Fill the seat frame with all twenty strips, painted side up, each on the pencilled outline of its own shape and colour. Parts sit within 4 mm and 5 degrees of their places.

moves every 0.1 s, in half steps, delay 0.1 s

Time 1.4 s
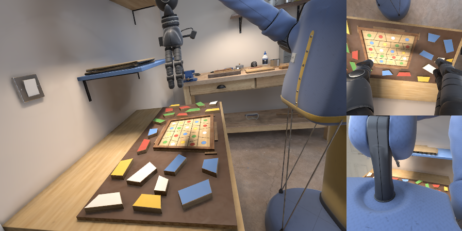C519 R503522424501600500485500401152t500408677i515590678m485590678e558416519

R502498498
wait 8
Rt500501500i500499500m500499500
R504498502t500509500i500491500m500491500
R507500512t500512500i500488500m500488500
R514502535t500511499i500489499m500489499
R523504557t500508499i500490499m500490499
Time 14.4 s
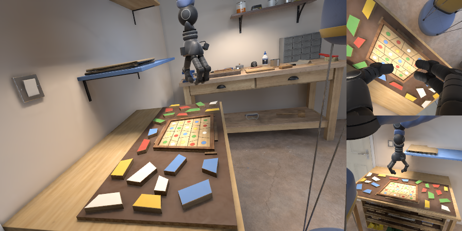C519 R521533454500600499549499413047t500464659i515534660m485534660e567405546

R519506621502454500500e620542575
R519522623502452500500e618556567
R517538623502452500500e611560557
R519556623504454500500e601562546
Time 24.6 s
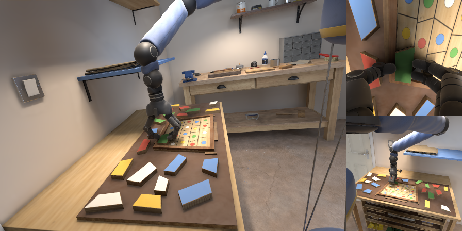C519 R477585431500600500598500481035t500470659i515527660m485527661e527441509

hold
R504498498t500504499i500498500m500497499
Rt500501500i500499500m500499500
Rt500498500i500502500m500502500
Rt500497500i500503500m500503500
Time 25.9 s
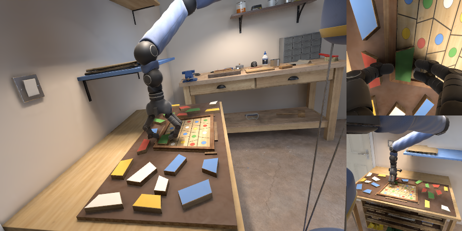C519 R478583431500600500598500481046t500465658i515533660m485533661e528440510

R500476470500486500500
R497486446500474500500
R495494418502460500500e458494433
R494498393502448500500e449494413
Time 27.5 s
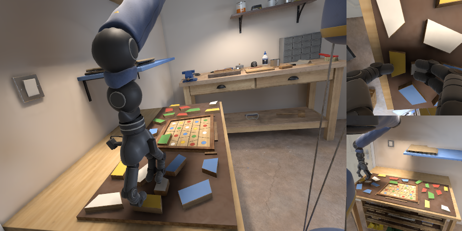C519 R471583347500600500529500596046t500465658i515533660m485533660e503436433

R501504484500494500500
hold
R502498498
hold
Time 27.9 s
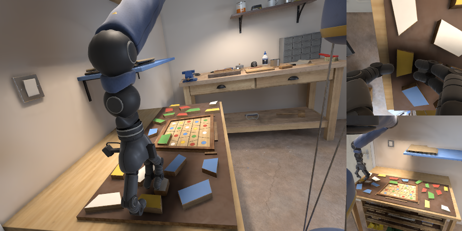C519 R471584345501600500527500596046t500465658i515533660m485533660e503436430

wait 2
R502504500
R502508502
R502510502
R502508500
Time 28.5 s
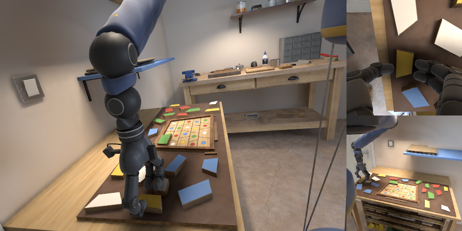C519 R471585346501600500527500596046t500465658i515533660m485533660e503438430

R502510500
R502514498
R502510498
Rm500501501
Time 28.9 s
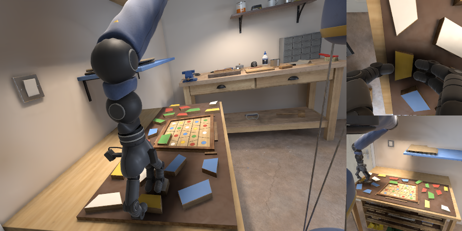C519 R471588346501600500527500596045t500465658i515533660m485532659e503439429

hold
Rm500502502
Rt500503500i500495499m500498502
Rt500510500i500488500m500490502
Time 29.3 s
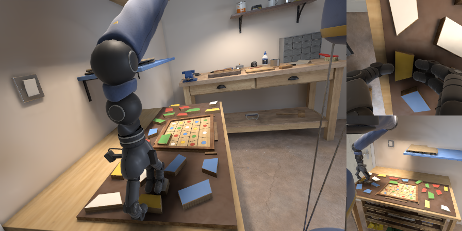C519 R471588346501600500527499596044t500466658i515533660m485531659e503439429

Rt500506501i500489500
Rt500504500i500495500m500496501
Rt500501498i500499498m500500499
Rt500504497i500498498m500499498
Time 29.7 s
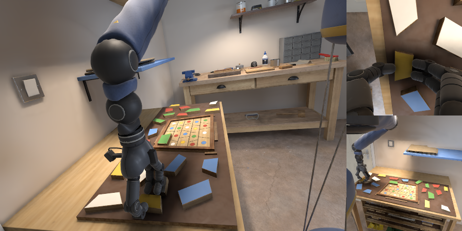C519 R471588346501600500527500596036t500469659i515527661m485527660e503439430

Rt500503498i500499499m500499499
R502500498
R502498498
R502490498
R502480498
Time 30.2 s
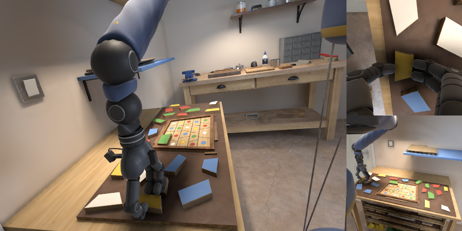C519 R471588346501600500527500596036t500469658i515527660m485527659e503439430

R504466500t500504499i500497499m500497499
R504456504500502502500i500496499m500496499
R505456520500508500500t500505499
R508462541500518500500t500505498i500495499m500495499e501478546
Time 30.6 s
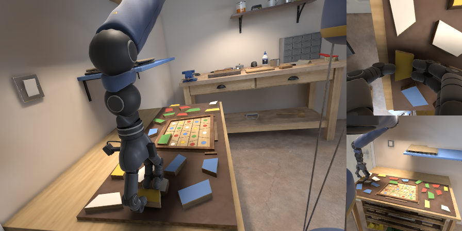C519 R471581347500600500528500596035t500469659i515527660m485527660e503434434

R510476571500530500500t500506497e504490572
R512488597500540500500t500507497i500494498m500494498e508502597
R515498615500546500500e515510613
R515496621500550500500e521510617
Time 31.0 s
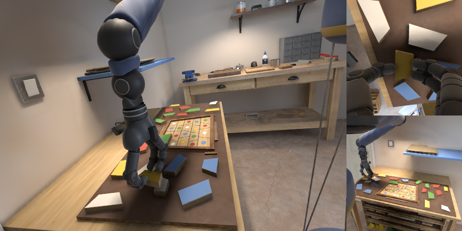C519 R473577364499600500550501586035t500469659i515527661m485527660e505432454

R517498623500552500500e527508618
R519500623500550502500e531508614
R517496623500550502500e539506617
R517496623500552502500e543506613
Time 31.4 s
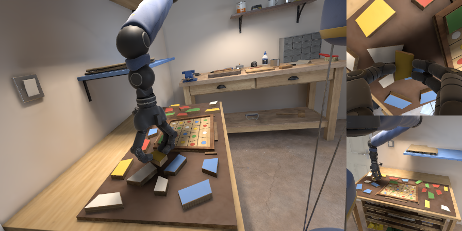C519 R476577391498600500579502562035t500469659i515527661m485527660e512433481

R517500623500552502500
R517500623500552502500
R515494621500550502500
R517496619500548500500e557502592
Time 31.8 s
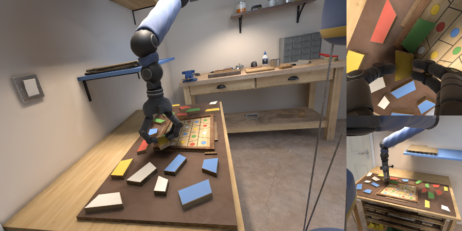C519 R479577418496600500596504527035t500469659i515527661m485527660e524434505

R515498609500544500500e555500581
R512498597500540502500e556504575
R511500581500534500500e547508559
R510502565500528500500e536506542
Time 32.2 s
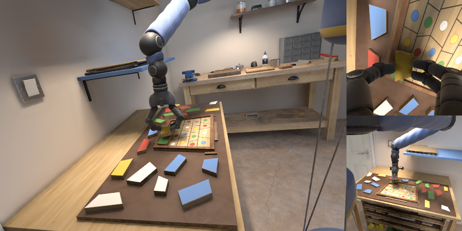C519 R481578443496600500600504492035t500469659i515527661m485527660e535434521

R507502547500520500500
R506502530500512500500
R505502516500508500500
R504500506
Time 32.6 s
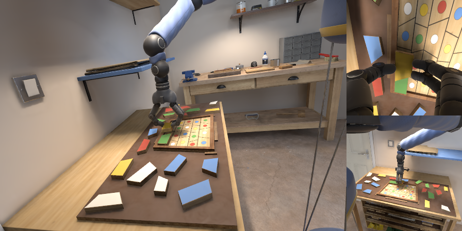C519 R482578450496600500598504482035t500469659i515527661m485527660e540435526

R502498500
hold
hold
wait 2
R500500498
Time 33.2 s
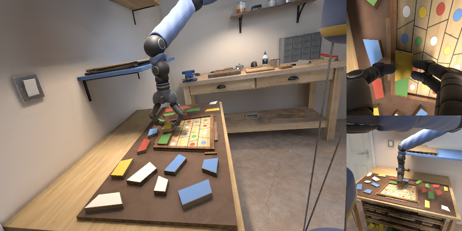C519 R482579451496600501598504481035t500469659i515527661m485527660e540435526

R498504498m500493497
R500508498
R500510496
R502508494
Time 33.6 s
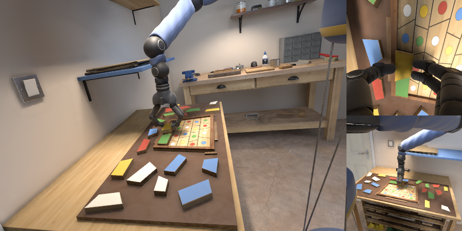C519 R482581451496600501598504481035t500469659i515527661m485527660e539436525

R502506494
R502508496
R502510496
R500510498
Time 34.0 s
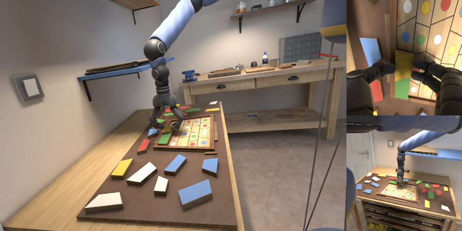C519 R482583450496600501598504481035t500469659i515527661m485527660e538438524

R498508498
R498504498
R500500498
hold
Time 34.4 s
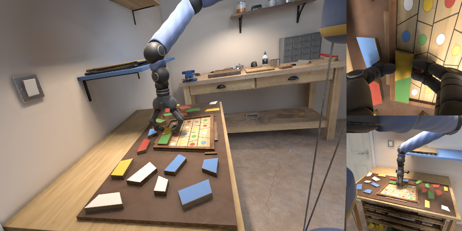C519 R481585450496600501598504481035t500469659i515527661m485527660e538439523

hold
Rt500504498i500497499m500496498
Rt500500499i500499500m500499500
Rt500498500i500502500m500502500
Rt500497500i500503500m500503500
Rt500496500i500505500m500504500
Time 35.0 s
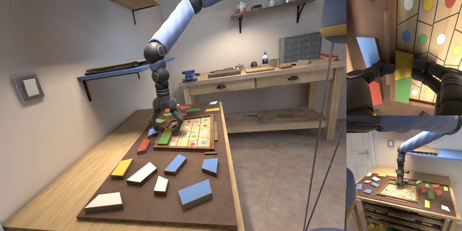C519 R481585450496600501598504481038t500468659i515528661m485528660e538439523

Rt500498500
hold
Rt500501500
R502492498i500500499
R502486498
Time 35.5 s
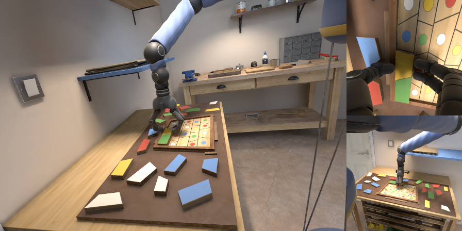C519 R481585450496600501598504481043t500467659i515532661m485531660e538439523

R502478498
R502470498
R504468498e500482502
R504470498
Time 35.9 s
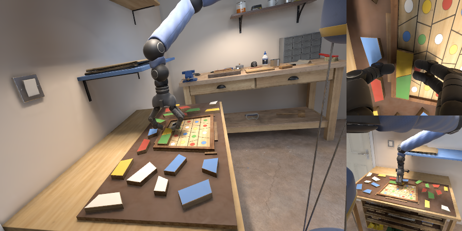C519 R481581450496600500598504481042t500467659i515532660m485531660e539436525

R502478498
hold
hold
hold
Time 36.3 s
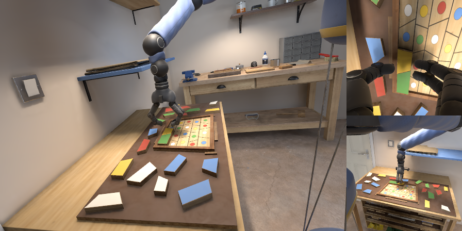C519 R481578450496600501598504481042t500467659i515532660m485531660e539434525

hold
R500496500502500500500t500496502i500504502m500505502
R496498502506498496500
R490498503517496487500e457514447
R484500505530496476500
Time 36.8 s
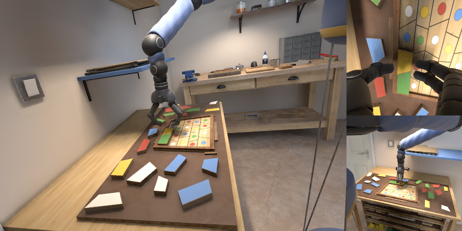C519 R480578451498600504598503482049t500464660i515535662m485535662e535435520

R480500503538496470500
R474500506538494472500e412498360
R463498520530488476500e424486367
R454498531519486479500e445482388
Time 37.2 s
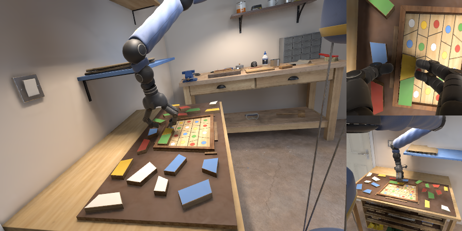C519 R475579453517595527598487485050t500463661i515535662m485536662e518434495

R450500537509484489500e468492430
R454506535502484494500e484504459
R462510532498486496500
R471510520498490498500
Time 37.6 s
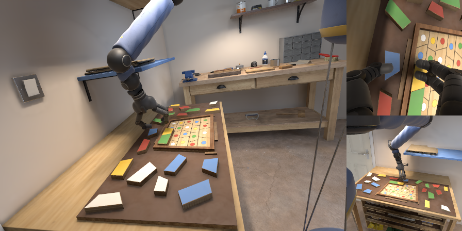C519 R465580461522592533598478495050t500463661i515535662m485536662e513432485

R485508509
R496504502502498500500
R500500500
hold
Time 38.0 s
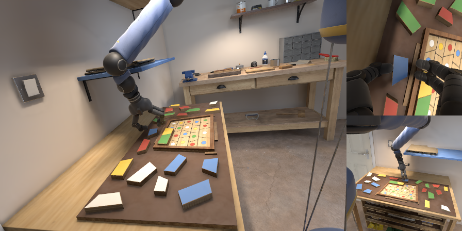C519 R462582463522591534597477499050t500463661i515535662m485536662e513434483

hold
hold
hold
R502504500
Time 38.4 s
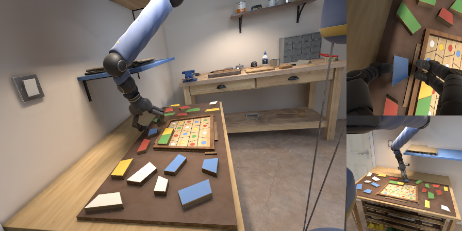C519 R462582464522591534597477499050t500463661i515535662m485536662e513434483

R500512502
R500520502
R500520500
R504518498
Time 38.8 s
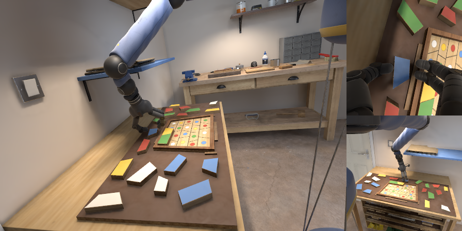C519 R461586464522591534597477498050t500463661i515535662m485536662e513437482

R504512498
R502506498
hold
hold
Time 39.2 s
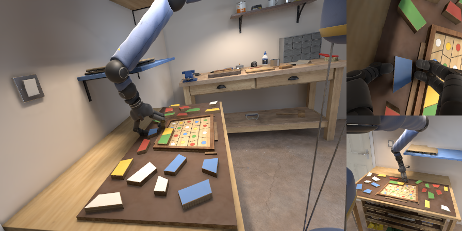C519 R461589464522591534597477499050t500463661i515535662m485536662e512439481

hold
Rt500505498i500492498m500492498
Ri500490498m500490498
Rm500491498
Rt500503499m500495499
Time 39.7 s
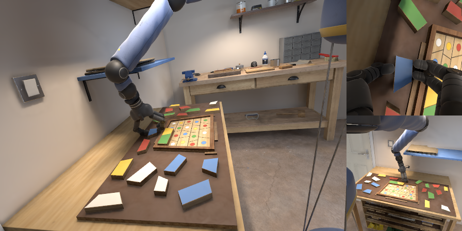C519 R461589464522591534597477499039t500467659i515527660m485529661e512439481

Rt500504499i500500499m500499499
Rt500507498i500499499m500497498
Rt500509497i500498498m500495497
Ri500497499
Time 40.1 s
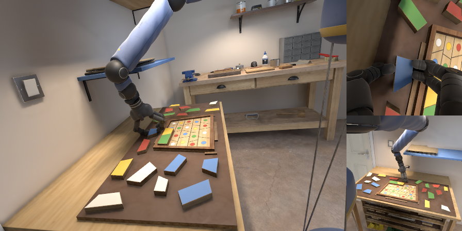C519 R461589464522591534597477499036t500470659i515526659m485530660e512439481

R502492498m500493498
R504484498
R504470498i500499500m500492498
R502456498t500505498
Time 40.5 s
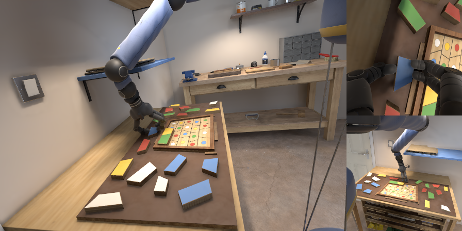C519 R461586464522592534597477499033t500472658i515523658m485530661e513437482

R502446496
R504444496
R509452487
R518464465
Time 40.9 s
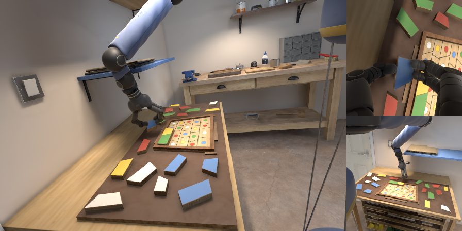C519 R462576463521592534598478499033t500472658i515523658m485530661e514430486

R532476438e491490477
R547488415
R560496407
R565496416
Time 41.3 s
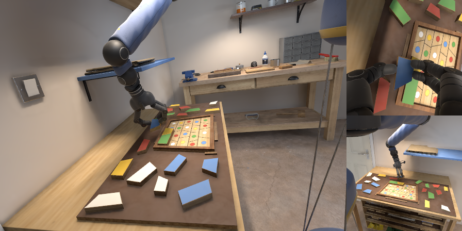C519 R471573447521592534598478499033t500472658i515523658m485530661e512428482

R568498440e490482473
R566498468
R562496500e505482516
R560498530e516492541
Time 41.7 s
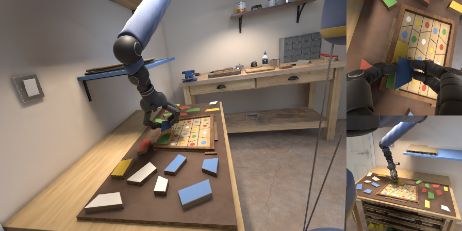C519 R485573440521591535598478499033t500472658i515523658m485530661e512424481

R555498559e526492566
R553500585e537496584
R546506599e543502591
R538522594i500499500m500491496e541524581
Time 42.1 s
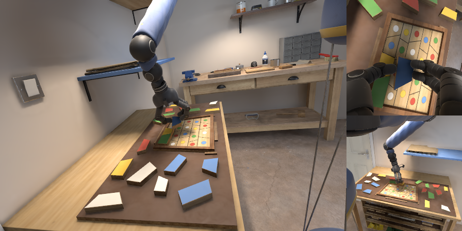C519 R495574456521592534598478499033t500472658i515523658m485530661e519423497

R526532572
R514530541
R505526516500500500500
R504528502t500505499m500491497
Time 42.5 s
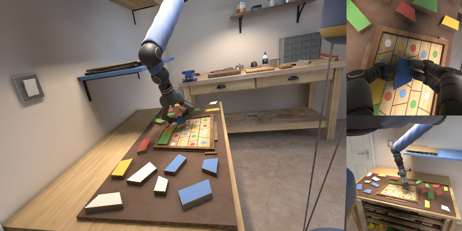C519 R498581467522592534597477499032t500471658i515522658m485530661e523428504

R504526500
R502518498i500501501
R502512500t500504498m500493497
R502506498
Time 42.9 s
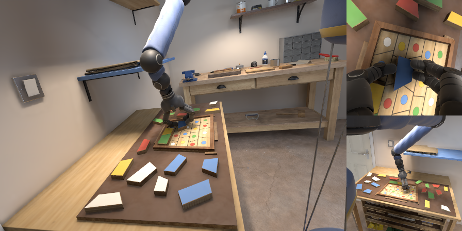C519 R499586468522592534597477499032t500471659i515523659m485530661e523431504

R502502498
R502502498i500501500m500493498
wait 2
Rt500502499m500496499
Rt500500501i500499500m500499500
Rt500498500i500501500m500501500
Rt500497500i500503500m500503500
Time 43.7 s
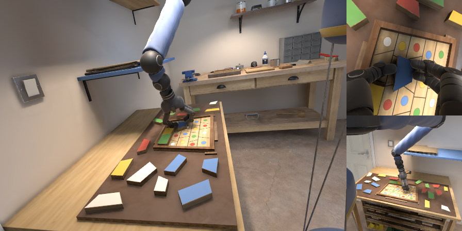C519 R498586468522592533597477499033t500471659i515523659m485530660e523431504

Rt500495500i500505500m500504501
Rt500493500i500510501m500506505
Rt500495500m500506505
Ri500506501m500504504
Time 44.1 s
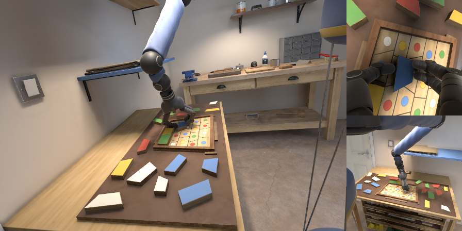C519 R498587467522592534597477499046t500465659i515530659m485536663e523432503

Ri500503501m500499498
Rm500497496
R502492498
R502482498
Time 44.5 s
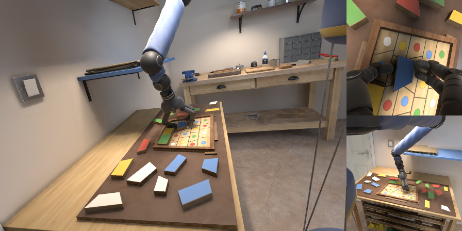C519 R499586468522592534597477499049t500463659i515534660m485535662e523431504

R502474498
R502468498
R504470496500502502500
R502478496498502502500
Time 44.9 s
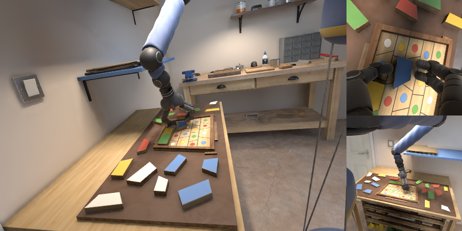C519 R498581467522592533597478499049t500463659i515534661m485535661e524428506

R502488496492504508500
R504494494481506515500
R508498494471508520500e567488590
R510500497464510526500e586488605
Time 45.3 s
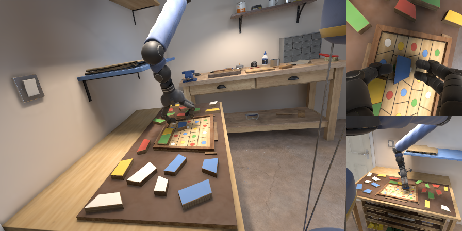C519 R499580466515596524599485497049t500463659i515534661m485535661e533426518

R508500494464510526500
R506502492473508518500
R502506492481506511500e555528555
R500506494490504505500e538532534
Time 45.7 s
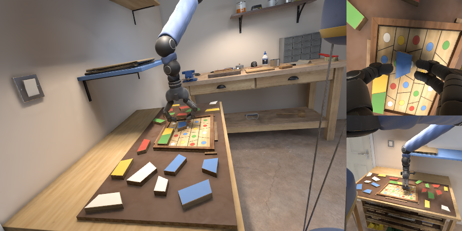C519 R499581465501600502600499492049t500463659i515534661m485535661e547428533

hold
R502498498498502502500
R504500498
hold
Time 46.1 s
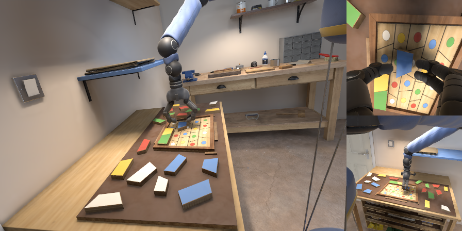C519 R499582465500600500600500490049t500463659i515534661m485535661e550430536

hold
hold
R502504500t500502500i500499500m500498500e506518504
R502510500m500499500e506530502
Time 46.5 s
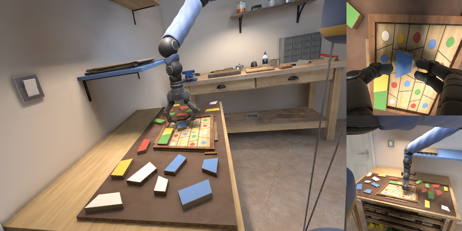C519 R499582465500600499600500490048t500464659i515534661m485535661e550431536

R502516500t500503500i500497499m500497499e506528504
R502514500t500500501i500500499m500500499e504522502
R504508498t500503499i500498499m500498499e504518502
R500498498t500500499i500501500m500501500e502510500
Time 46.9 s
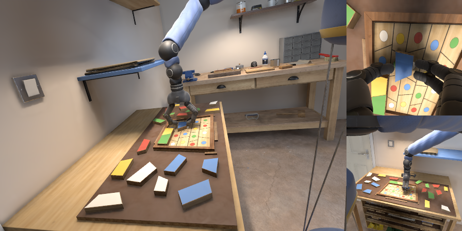C519 R499586465500600499600500490045t500466659i515533660m485533660e551435537

Rm500500501
Rt500499500
Rt500505500i500496500m500496500
Rt500506500i500488500m500488499
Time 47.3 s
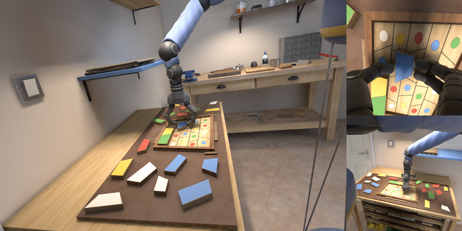C519 R499586465500600499600500490043t500467658i515533660m485532661e551436537

hold
Rt500503500i500495500m500495500
Rt500501499i500500499m500500499
Rt500505497i500499498m500499498
hold
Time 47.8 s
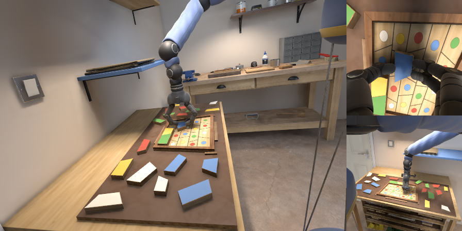C519 R499586465500600499600500490035t500469659i515527660m485527660e551436537

Rt500506498i500496499m500496499
R504494498t500506498i500495499m500495499
R504488498t500507498
R502482498t500507497i500494498m500494498
